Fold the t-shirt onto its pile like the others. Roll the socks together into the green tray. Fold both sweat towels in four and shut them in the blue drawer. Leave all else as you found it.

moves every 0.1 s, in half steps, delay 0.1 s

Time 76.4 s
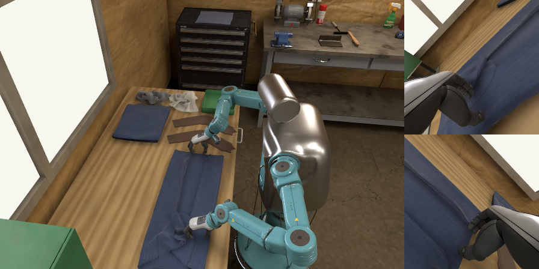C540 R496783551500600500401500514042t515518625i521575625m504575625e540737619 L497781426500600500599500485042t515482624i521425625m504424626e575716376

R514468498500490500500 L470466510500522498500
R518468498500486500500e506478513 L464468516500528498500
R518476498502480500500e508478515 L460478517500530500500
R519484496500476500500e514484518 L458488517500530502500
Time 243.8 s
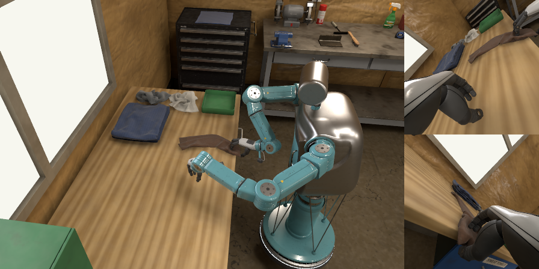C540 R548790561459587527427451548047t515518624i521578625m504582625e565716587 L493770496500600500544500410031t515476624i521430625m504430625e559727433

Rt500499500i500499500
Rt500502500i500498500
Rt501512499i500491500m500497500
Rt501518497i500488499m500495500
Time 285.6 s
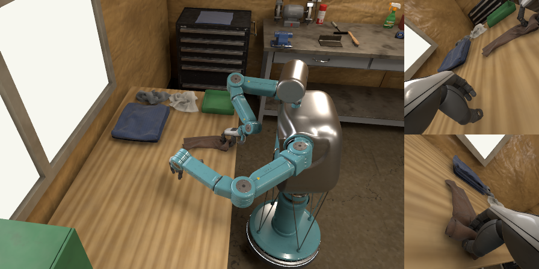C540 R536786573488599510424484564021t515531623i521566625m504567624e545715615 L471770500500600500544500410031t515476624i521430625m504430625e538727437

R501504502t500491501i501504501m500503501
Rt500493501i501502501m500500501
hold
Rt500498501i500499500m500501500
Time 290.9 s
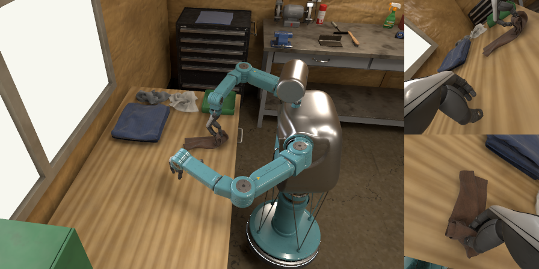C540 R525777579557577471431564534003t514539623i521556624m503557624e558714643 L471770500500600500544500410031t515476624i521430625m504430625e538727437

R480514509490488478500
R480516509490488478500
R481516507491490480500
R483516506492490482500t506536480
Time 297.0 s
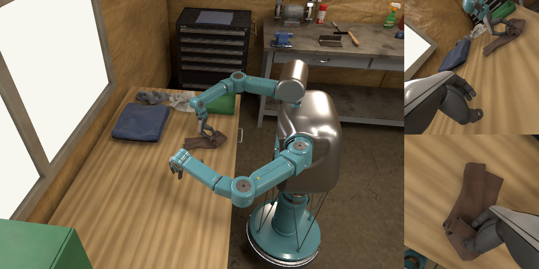C540 R518782583580555475448584517013t515533625i521561626m504561625e551723632 L471770500500600500544500410031t515476624i521430625m504430625e538727437

R496500501502498506500t500499500i500501500m500502500
R496500501503496509500t500498500i500502500m500503500
R494500502505496513500m500504500
R494500502505496520500
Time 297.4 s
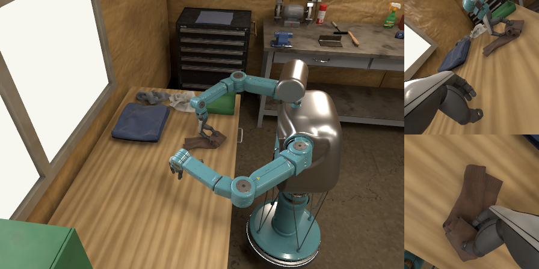C540 R517782583578559477444581517021t515528625i521565626m504564625e552722633 L471770500500600500544500410031t515476624i521430625m504430625e538727437

R492500503507496527500
R491500503509496531500e512476521
R491498503509498533500m499503501
R491498503509498533500m499502501
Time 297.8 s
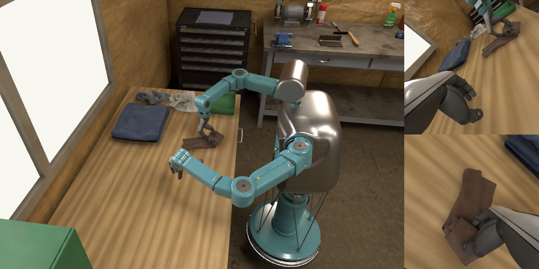C540 R515783583567573483430569519024t515528624i521566626m504567625e554719637 L471770500500600500544500410031t515476624i521430625m504430625e538727437

R492498503507496532500m500500501
R492498501505496528500m500498500
R494498502507496527500i500501500
R494500502507496527500
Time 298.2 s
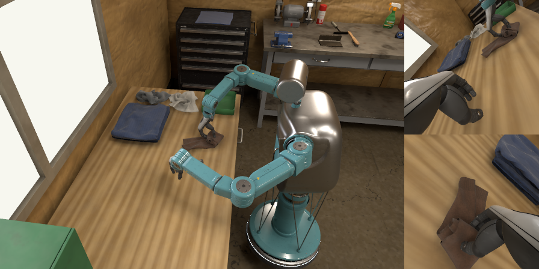C540 R513783584549587489416550520025t515527624i521566626m504568626e556716641 L471770500500600500544500410031t515476624i521430625m504430625e538727437

R494500502507496527500
R494500502505496526500
R494500502505496526500t500499500m500501500
R494500502504498524500e507492508
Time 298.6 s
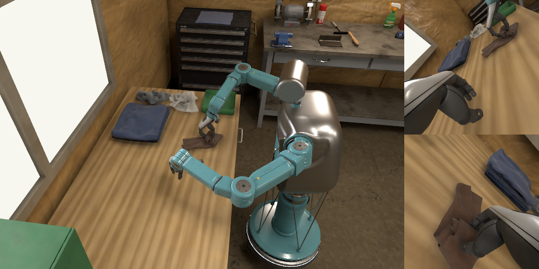C540 R511783585531595494407531520025t515527624i521567626m504567626e558714644 L471770500500600500544500410031t515476624i521430625m504430625e538727437

R496500501505498521500
R498500501503498516500
R498500501501498510500
hold
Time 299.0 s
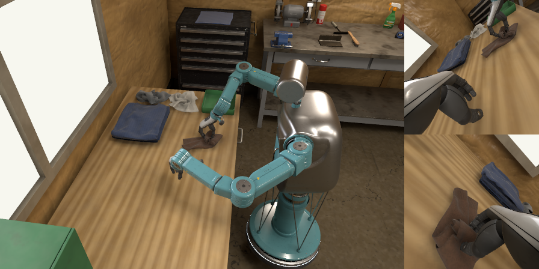C540 R509783585516599497403516519026t515526625i521567626m504568626e560713645 L471770500500600500544500410031t515476624i521430625m504430625e538727437

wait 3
Rt500499500i500501500
Rt500498500i500502500m500502500
Rt500496500i500503500m500503500
R498500501501498502500t500497500m500502500
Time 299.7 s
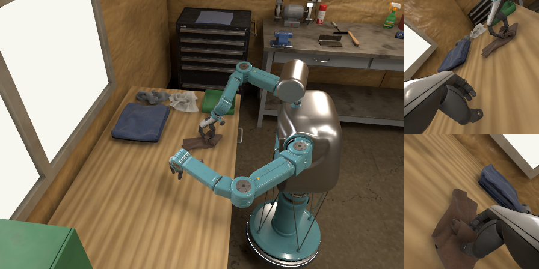C540 R509783585514599498403514518029t515525625i521568626m504569626e560714645 L471770500500600500544500410031t515476624i521430625m504430625e538727437

R496500501t500494500i500505500m500505500
R494500502501498504500t500497500i500502500m501502500
R492500501501498504500t500493499i500506500m501506500
R492500501500498506500t500496500i500502500m500502500
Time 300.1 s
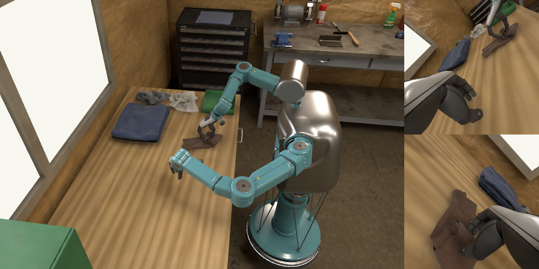C540 R508783585512599498402512517038t515520624i521572626m504573626e560714645 L471770500500600500544500410031t515476624i521430625m504430625e538727437

R490498501500498506500t500492499i500506500m500506500
R489498504501498508500t500495500i500502500m500502500
R482498504503500508500t501492500i500506500m500505500
R478498503501500510500t500499501i500503500m500502500
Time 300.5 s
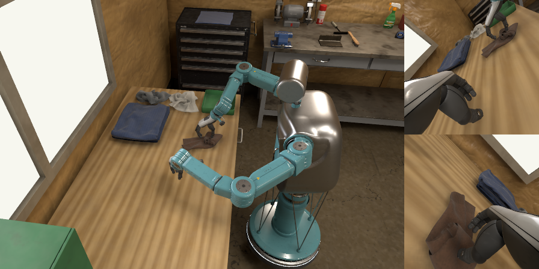C540 R506782586507600499401507516051t515512624i521577626m504578626e560714646 L471770500500600500544500410031t515476624i521430625m504430625e538727437

R478496503501500510500t500499500i500504499m500504499
R482490502502500512500i500502500
R492474501502504512500t500501500m500502500
R504458499502506512500
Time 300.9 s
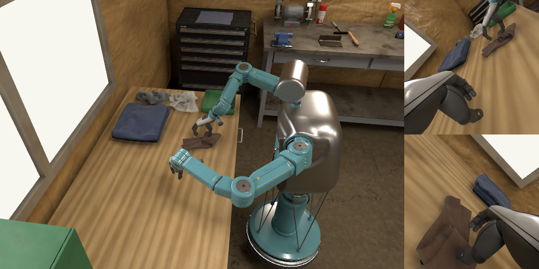C540 R501781587500600500401500516057t515510624i521582625m504582625e560715645 L471770500500600500544500410031t515476624i521430625m504430625e538727437

R518456498501508510500
R528464497503508508500e505476502
R538474493503506508500e505478502
R542480492502506506500
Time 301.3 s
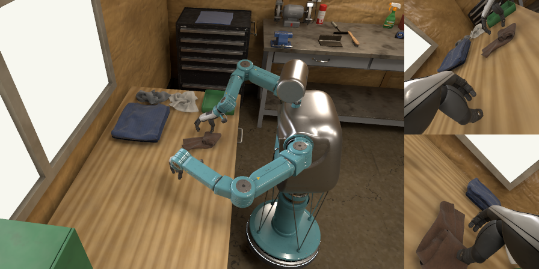C540 R505772586492600502403492522056t515511624i521582626m504582625e561711646 L471770500500600500544500410031t515476624i521430625m504430625e538727437

R536488494501506504500
R524492496
R512498498
R504500499
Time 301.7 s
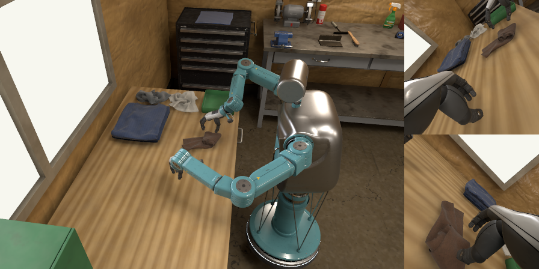C540 R512770585490599503404489524056t515511624i521582626m504582625e561709646 L471770500500600500544500410031t515476624i521430625m504430625e538727437

hold
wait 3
R502500499
R506500500 B502500500
R512500498 B506500500
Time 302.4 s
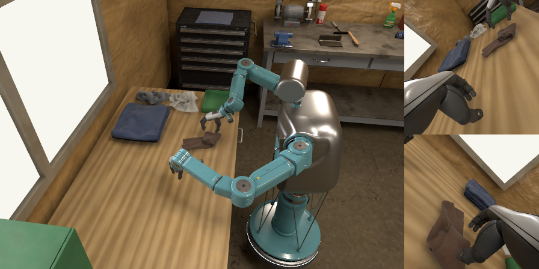C540 R512770585490599503404490524056t515511624i521582626m504582625e561709646 L471770500500600500544500410031t515476624i521430625m504430625e538727437

R516500499 B509500500
R518500498 B510500500
R524500496 B512500501
R528500497 B513500501
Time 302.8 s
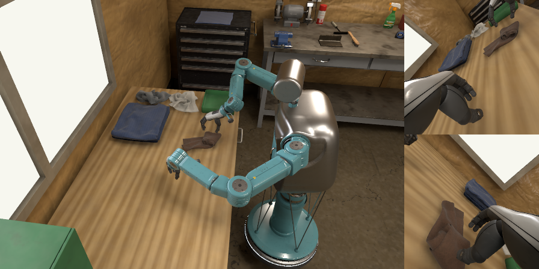C540 R512770585490599503404489524056t515511624i521582626m504582625e559709647 L467770501500600500544500410031t515476624i521430625m504430625e535727438

R528502497 B515501500
R530500496 B515501500
R530500496e499492498 B515500501
R530500496 B514500501
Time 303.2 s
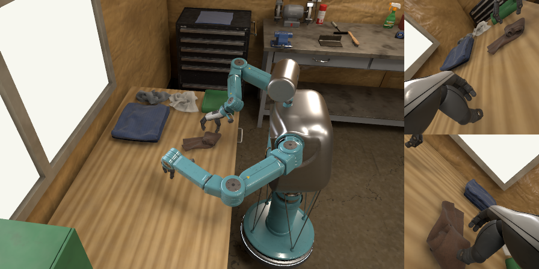C540 R512770584490599503404489524056t515511624i521582626m504582625e552709648 L461770501500600500544500410031t515476624i521430625m504430625e529727438

R527500497 B513500500
R522500497 B511500500
R518500498 B509500500
R515500499 B506500500
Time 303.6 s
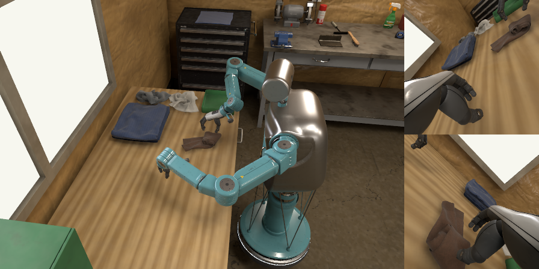C540 R512770585490599503403489524056t515511624i521582626m504582625e546709649 L456770502500600500544500410031t515476624i521430625m504430625e523727439

R508500499 B503500500
hold
R502500499
hold
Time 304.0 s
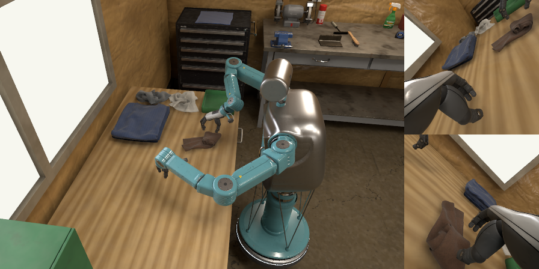C540 R512770585490599503403490524056t515511624i521582626m504582625e545709649 L455770502500600500544500410031t515476624i521430625m504430625e521727439

hold
R502504499500504500500t500501500
R506508498501508502500
R511514494501514504500t500505500i500497500m500498500
R516520492502518506500t500502500i500498500
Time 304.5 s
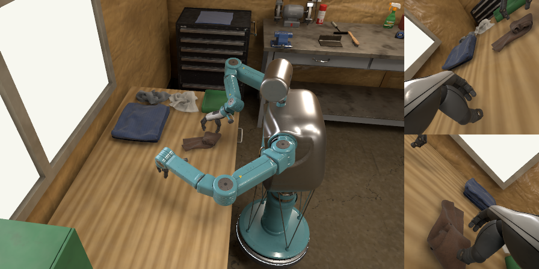C540 R513771585490599503404489527056t515511624i521582626m504582625e544709648 L455770502500600500544500410031t515476624i521430625m504430625e521727439

R520526491502522506500t500505500i500497500m500498500
R520526491501522504500t500508499i500494499m500496499e469514453
R515518493501518504500t499500500i500499500m500499500e476496460
R507510496501512502500t500497500i500501500e485488474
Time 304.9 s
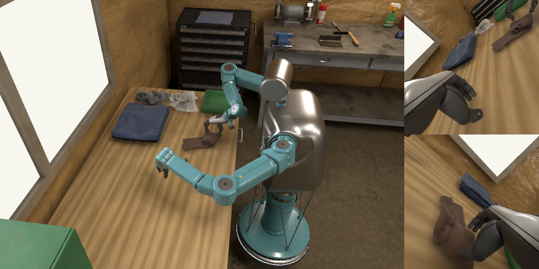C540 R516776583487599506410485540047t515517624i521578625m504579625e538713640 L455770502500600500544500410031t515476624i521430625m504430625e521727439

hold
hold
R500500500
R502500499
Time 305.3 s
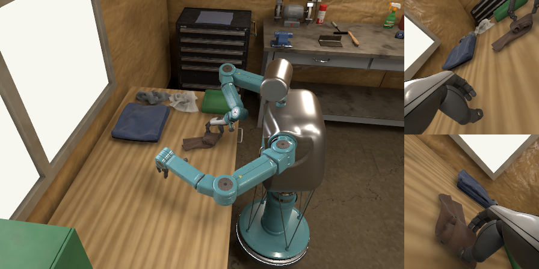C540 R517777583486599507412485545050t515514624i521579625m504579625e536712636 L455770502500600500544500410031t515476624i521430625m504430625e521727439

hold
R502502499
R504506499e497492491
R505512496e494490487
R505518496e494494481
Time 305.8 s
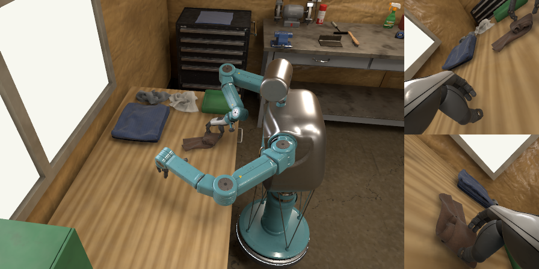C540 R518778582486599507412485545050t515514624i521579625m504579625e535712636 L455770502500600500544500410031t515476624i521430625m504430625e521727439

R504524499e494502489
R503528501
R500526500
R498518501
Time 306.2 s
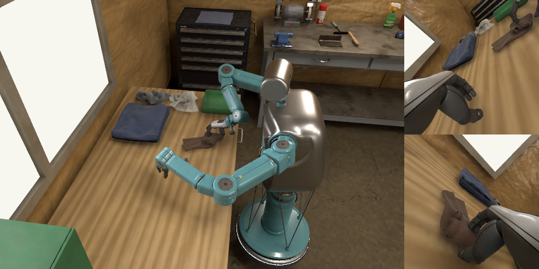C540 R518782582486599507412485545050t515514624i521579625m504579625e534712633 L455770502500600500544500410031t515476624i521430625m504430625e521727439

hold
R500504500i500501500
hold
hold
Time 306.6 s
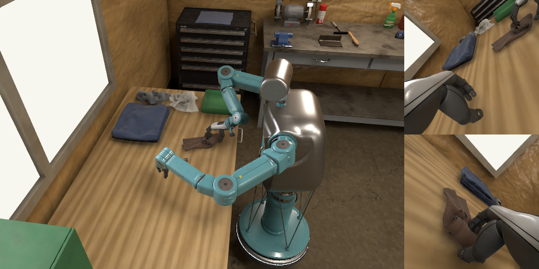C540 R518785582486599507412485545050t515514624i521579625m504579625e534714633 L455770502500600500544500410031t515476624i521430625m504430625e521727439

hold
Rt500501500
R500502500
Ri499500500
R500504500m500499500
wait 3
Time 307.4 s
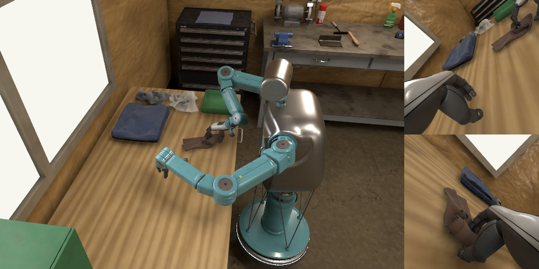C540 R518785582486599507412484545049t515515624i520579625m504579625e534714633 L455770502500600500544500410031t515476624i521430625m504430625e521727439

R498502501i501500500
R498504501t500502500i501499500m500499500
Rt500509499i500495499m500497499
Rt500501500i500499500m500499500
Rt501510498i500493499m500496499
Rt500499500i500499500m500499500
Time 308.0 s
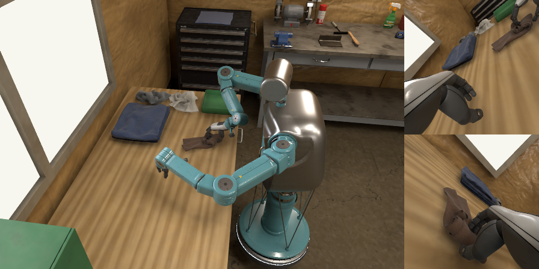C540 R518785582486599507412484545043t515519624i521577625m504577625e534714633 L455770502500600500544500410031t515476624i521430625m504430625e521727439

Rt500504500i500497500m500499500
R500504500t500509499i500494500m500497500
Rt500511498i500492499
Rt500506499i500494499m500496500
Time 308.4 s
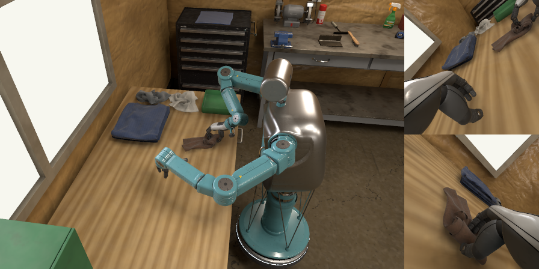C540 R518785582486599507412484545033t516526623i521574625m504574625e534714633 L455770502500600500544500410031t515476624i521430625m504430625e521727439

R502504499t500501500i500496500
Rt500498501i500498500
Rt500495501i500499500m500500501
Rt500494501i500500501
Rt500494501
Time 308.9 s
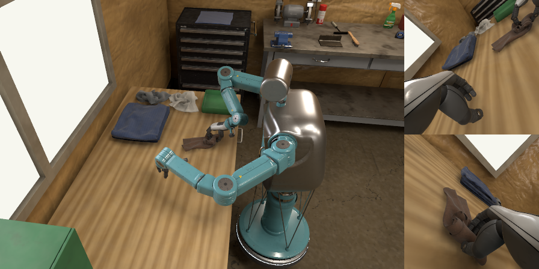C540 R518785582485599507412484545031t515527623i521572625m504572625e534714633 L455770502500600500544500410031t515476624i521430625m504430625e521727439

R502506499t500499501i500501500
Rt500507499i500496499m500497499
Rt501515497i500492498m500495499
R502504499t501516496i500489498m500494498
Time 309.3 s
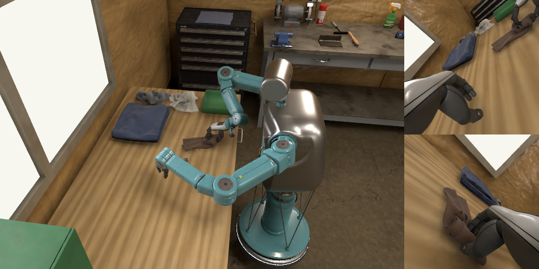C540 R518785582485599507412484545030t515527624i521572625m504572625e534715633 L455770502500600500544500410031t515476624i521430625m504430625e521727439

Rt502520493i499485496m500492497
Rt501515495i499487497m500493498
Rt501514495i499487496m500494499
Rt501510497i500489497
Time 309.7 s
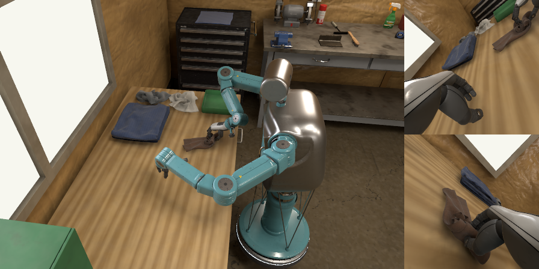C540 R518785582485599507412484545010t516540621i520565624m504565623e534715633 L455770502500600500544500410031t515476624i521430625m504430625e521727439

Rt502516493i500484495m500493498
Rt502514494i500485496m500493498
Rt502519491i499482494m500492498
Rt502519492
Rt503525488i499478492m501490497
hold
Rt503526486i500476491m501489496
Rt503527485i500475490m500488495
R503504501
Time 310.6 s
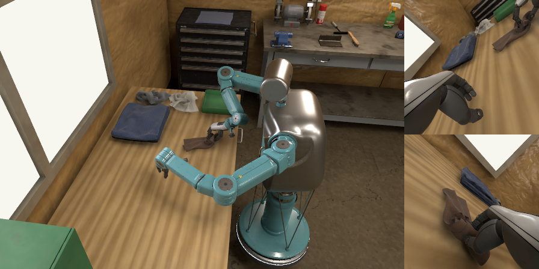C540 R518785582485599507412484545007t516541621i520564625m504562624e534714633 L455770502500600500544500410031t515476624i521430625m504430625e521727439

Rt504528485
Rt504528485m501489496
hold
Rt504529485
Rm501489495
Ri504475490
Rt504529484
Rm501488495
hold
Rt504530484
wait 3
R498498501499500496500
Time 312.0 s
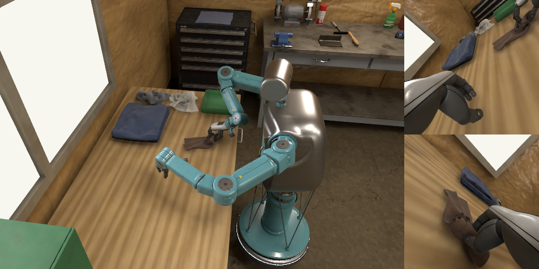C540 R518785582486599507412484545006t516541622i517563625m504561624e534714633 L455770502500600500544500410031t515476624i521430625m504430625e521727439

R498496501498498494500
R494488502496496489500
R492480503492496484500i503474490
R488474502490494478500
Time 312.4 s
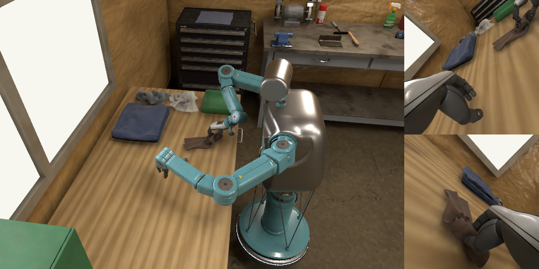C540 R518784582490599506411488543006t516541622i517563625m504560624e535713635 L455770502500600500544500410031t515476624i521430625m504430625e521727439

R487472500490490476500i501474489m501488495
R485476499490490476500t502532483m500487495
R483482499490488478500t501533482
R481486500490486478500i495476489m500487494
